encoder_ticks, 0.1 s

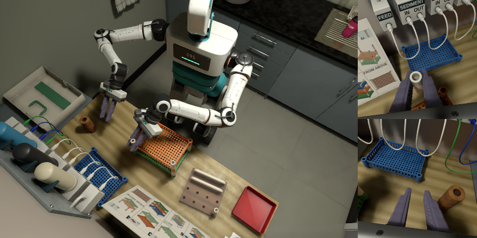R joints 77 58 -71 119 -132 79 62, 575 -261 187, 70 -4 -71, -4 -100 1, 28. L joints 80 10 -59 81 -133 81 36, 657 -26 257, 65 -28 -71, -39 -92 0, 19. Torso joints 347. Base. Camera 862 312 1163, -42 -22 -88, -48 88 1
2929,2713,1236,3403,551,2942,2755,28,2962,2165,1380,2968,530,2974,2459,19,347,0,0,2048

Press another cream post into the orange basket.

2929,2713,1236,3403,551,2942,2755,28,2967,2109,1363,2928,524,2950,2454,0,347,0,0,2048
